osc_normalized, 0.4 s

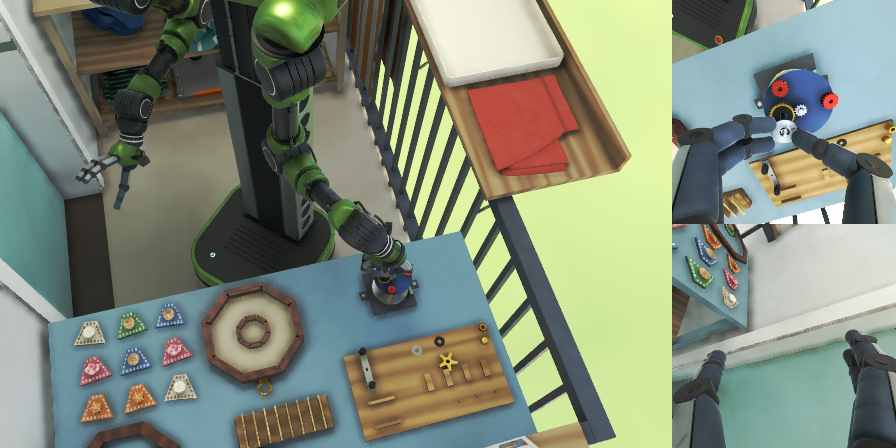R 391 -169 226, 99 7 -15, 16 -26 95, 126, tips 0 -75 146, 12 74 147, -12 74 147. L 178 556 147, -2 6 -100, -36 93 6, 15, tips 0 16 130, 12 -16 131, -12 -16 131. Base. Camera 811 724 1674, -40 -20 -89, -51 86 3

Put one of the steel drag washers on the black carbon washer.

[0.000, 0.000, 0.000, 0.000, 0.000, 0.000, -1.00, 0.000, 0.000, 0.000, 0.000, 0.000, 0.000, 0.000, 0.000, 0.000, 0.001, 0.002, -0.064, 0.000, 0.000, 0.000, 1.00, 0.000, 0.000, 0.000, 0.000, 0.000, 0.000, 0.000, 0.000, 0.000, 0.000, 0.000, 0.000]
